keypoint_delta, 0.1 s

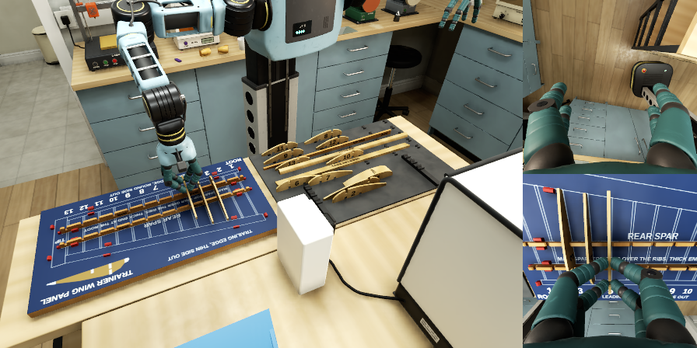R -207 543 594, 1 100 1, -92 1 -38, 0, tips 19 -8 130, 19 7 130, -19 7 131, -19 -8 130. L 668 371 1198, 0 100 0, -83 0 -55, 112, tips 19 66 131, 19 -66 131, -19 -66 131, -19 66 131. Base. Camera 1482, -2 66 75, 100 3 0

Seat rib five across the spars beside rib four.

R498507499499500499499500499t500511495i500483491m500482490r500518491 L500500500 B500500500
